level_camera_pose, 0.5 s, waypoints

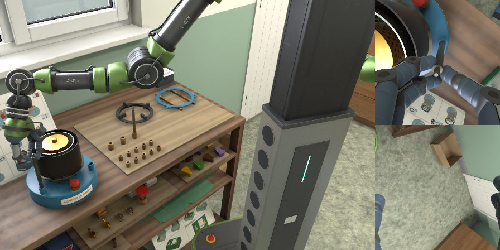R 476 683 1253, -20 84 51, -32 -55 77, 126, tips 0 -75 146, 12 74 147, -12 74 147. L -454 696 811, 7 99 8, -31 9 -95, 0, tips 0 11 145, 12 -10 146, -12 -1 144. Base. Camera 909, 2 57 82, 100 -3 0
R619671563480584551468445577126t500500500i500500500m500500500 L386674453507599508469509405000t500500500i500500500m500500500 B500500500

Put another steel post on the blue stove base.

L386676453t500494498i500512494
